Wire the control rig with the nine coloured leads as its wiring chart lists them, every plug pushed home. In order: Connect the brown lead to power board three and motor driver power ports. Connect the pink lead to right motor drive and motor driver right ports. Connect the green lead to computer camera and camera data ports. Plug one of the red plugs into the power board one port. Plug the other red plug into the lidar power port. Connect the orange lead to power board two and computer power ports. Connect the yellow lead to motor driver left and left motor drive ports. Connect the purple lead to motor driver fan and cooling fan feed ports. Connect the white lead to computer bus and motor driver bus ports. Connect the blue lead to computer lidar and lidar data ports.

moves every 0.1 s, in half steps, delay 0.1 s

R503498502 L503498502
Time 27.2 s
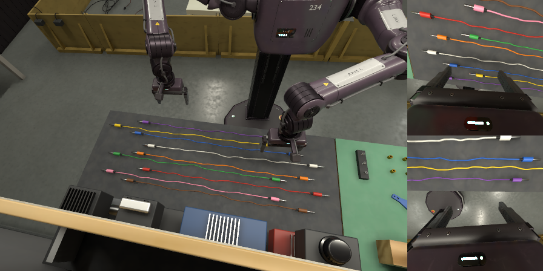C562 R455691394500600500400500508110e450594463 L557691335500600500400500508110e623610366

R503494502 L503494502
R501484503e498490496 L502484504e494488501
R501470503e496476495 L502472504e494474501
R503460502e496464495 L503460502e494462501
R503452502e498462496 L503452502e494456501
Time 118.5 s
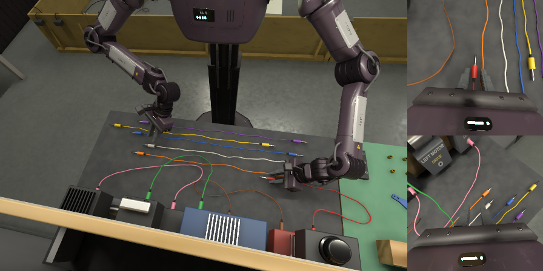C562 R437689350456582463436500577024e394634430 L554719317444582512520500598025e606629374

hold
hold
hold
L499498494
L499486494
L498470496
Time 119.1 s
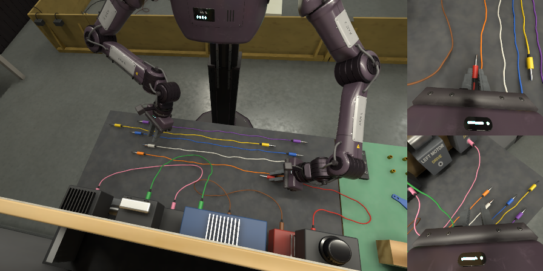C562 R437689350456582463436500577024e394635430 L554718317444582512520499598013e606629374

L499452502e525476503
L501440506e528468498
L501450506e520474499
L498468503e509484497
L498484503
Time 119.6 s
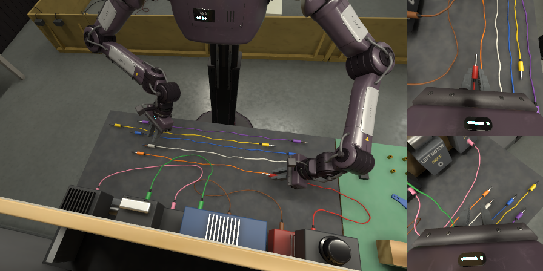C562 R437689350456582463436500577024e394634430 L554707317444582511520500598013e613623375

L499494502
hold
hold
L504492501500492500500
L509486497498486499500
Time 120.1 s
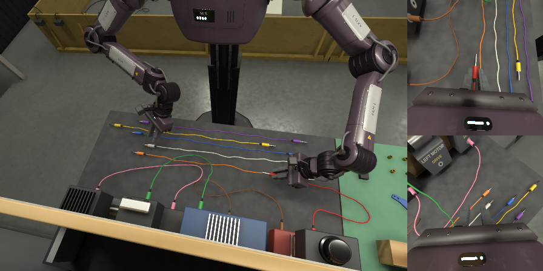C562 R437689350456582463436500577024e394634430 L554705317444582511519500598013e614622376

L515480496496480499500
L518474491496472499500
L521470490496468499500
L524468490494466498500
L524468490494466498500
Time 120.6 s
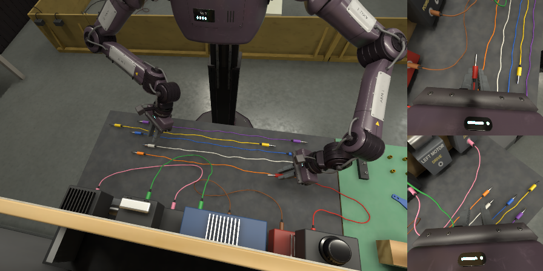C562 R437689350456582463436500577024e394634430 L559699314444583494495503600013e623617386

L524468490497466498500
L522468489497466498500
L522468489495466497500
L525470488495466497500
L524470487495466497500
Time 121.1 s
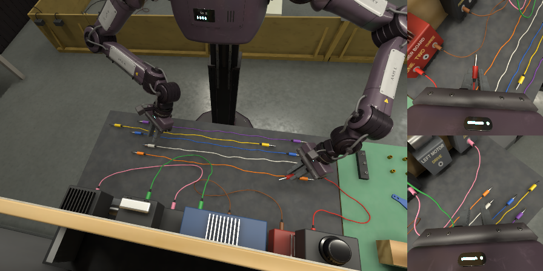C562 R437689350456582463436500577024e394635430 L566691311452584474463508593013e630607394

L522470486495466497500
L523472484496466495500
L524476483498466496500
L522476482498466496500
L524476480496466495500
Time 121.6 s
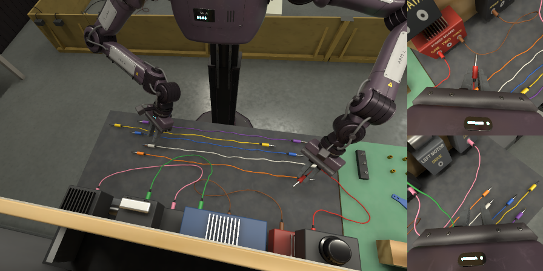C562 R437689350456582463436500577024e394635430 L573684306466584458435512575013e632599396

L524478480497466493500
L524478480499466494500
L522478479499466494500
L522478479499466494500
L521478476499466494500
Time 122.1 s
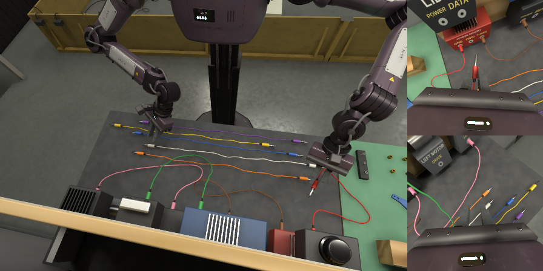C562 R437689350456582463436500577024e394635430 L579678299486585449415517550013e631602395

L520480468499464494500
L515484457499466494500
L507490444501472496500
L499496438501478498500
L493498447500486500500
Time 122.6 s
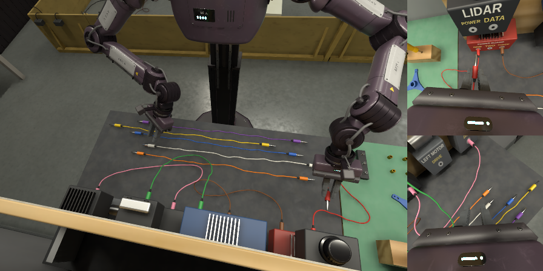C562 R437689350456582463436500577024e394635430 L584674287505585447405520523013e622617385

L491498460498492499500
L496498478498496499500
L498498492498498499500
hold
hold
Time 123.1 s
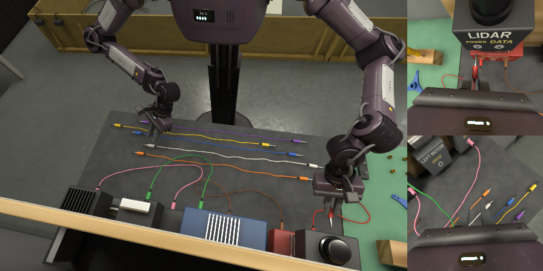C562 R437689350456582463436500577024e394634430 L583674278509585447404521517013e617620380

hold
L499498497504498501500
L497496493508498498500
L494494491511498498500
L493494493512496496500
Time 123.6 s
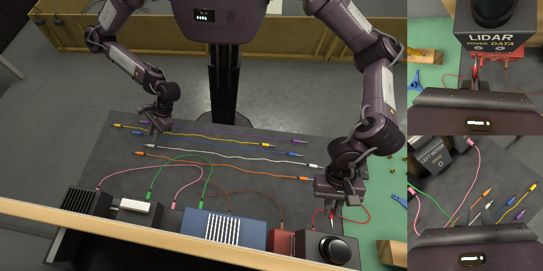C562 R437689350456582463436500577024e394634430 L583674277510587451404521517013e614621375

L493494495509498497500
L497496498506500499500
L499496494503500499500
L498496489
L496498485
